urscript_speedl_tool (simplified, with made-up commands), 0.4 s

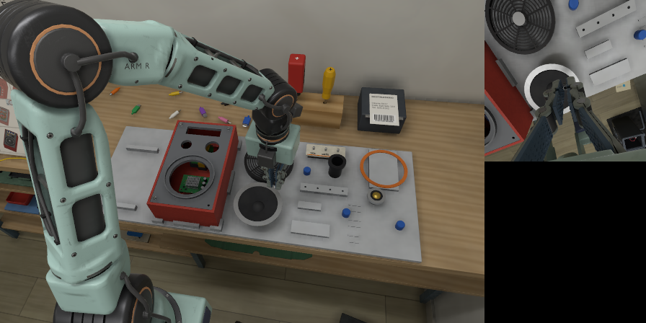R 11 722 441, 1 100 1, 94 0 -35, 7. Base. Camera 862, -7 82 57, 100 9 0

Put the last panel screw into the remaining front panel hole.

speedl(in_tool([-0.129, -0.190, -0.018, 0.00, 0.00, 0.00]), a=5)
rq_move(255)
set_base([0.000, 0.000, 0.000])
